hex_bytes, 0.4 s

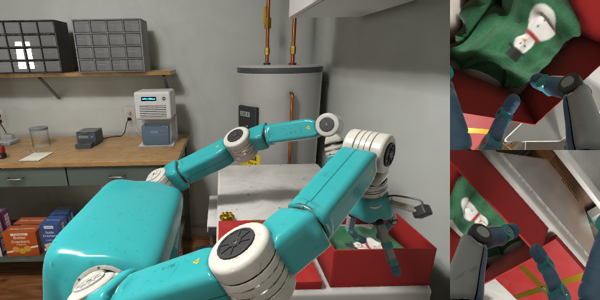R 298 359 545, 24 95 21, -97 24 2, 20, tips 0 -17 123, 96 0 108, 0 17 123, -93 0 111. L 334 380 757, 17 90 -41, 99 -17 4, 20, tips 0 17 123, 96 0 108, 0 -17 123, -96 0 108. Base. Camera 529, 0 29 96, 100 2 0

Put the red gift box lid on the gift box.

7DB8048077EF7EE7F9D6A80080080080080080080080080080080080093980272E7C888B81ED71800800800800800800800800800800800800800800800
